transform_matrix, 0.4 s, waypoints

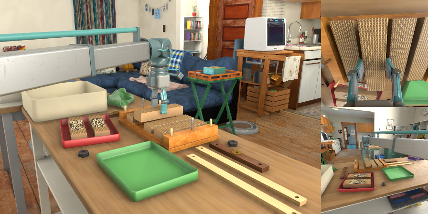R 902 364 882, 0 0 -100, 0 -100 0, 51. Camera 332 -503 1179, 53 80 -27, 83 -55 0
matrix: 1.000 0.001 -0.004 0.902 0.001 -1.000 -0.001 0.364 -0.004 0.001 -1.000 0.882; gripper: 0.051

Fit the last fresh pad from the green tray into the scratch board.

matrix: 1.000 0.001 -0.002 0.904 0.001 -1.000 -0.001 0.364 -0.002 0.001 -1.000 0.851; gripper: 0.048
